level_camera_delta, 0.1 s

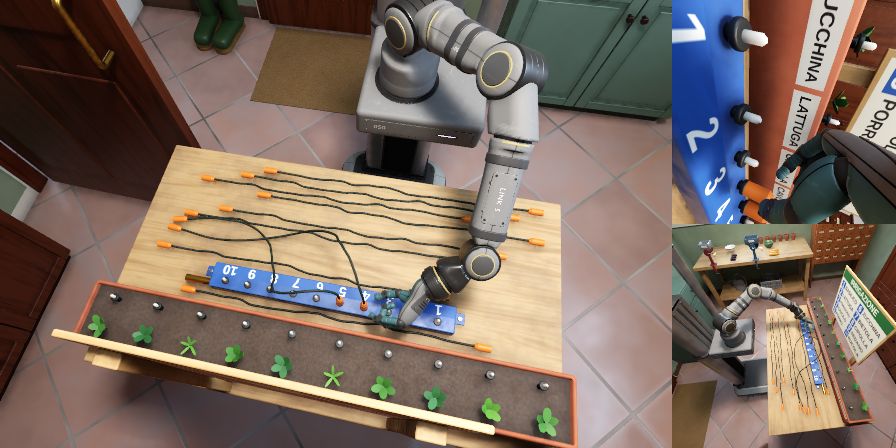R 45 822 196, -80 54 25, -31 -3 -95, 14, tips 12 20 104, 13 58 105, 5 36 62. Base. Camera 892, -4 91 42, 100 4 0

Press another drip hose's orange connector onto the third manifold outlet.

R536471489493503488501t500500500i500500500m500500500
